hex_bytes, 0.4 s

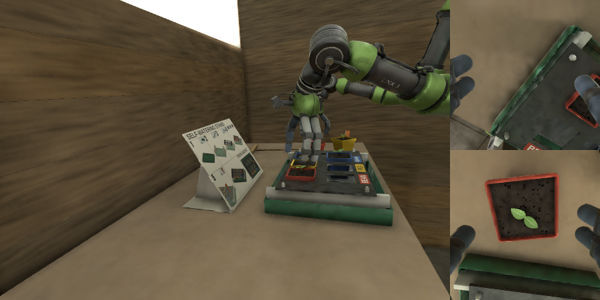R 421 222 1208, 0 100 0, 99 0 -10, 97, tips 0 -58 146, 12 57 147, -12 57 147. L 165 154 591, -17 99 -2, -14 0 99, 97, tips 0 58 146, 12 -57 146, -12 -57 147. Base. Camera 356, -2 22 98, 100 9 0

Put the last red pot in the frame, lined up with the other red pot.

7F880A9C17FD7FE7E73968008008008008008008008008008008008008008008003A5800800800800800800800800800800800800
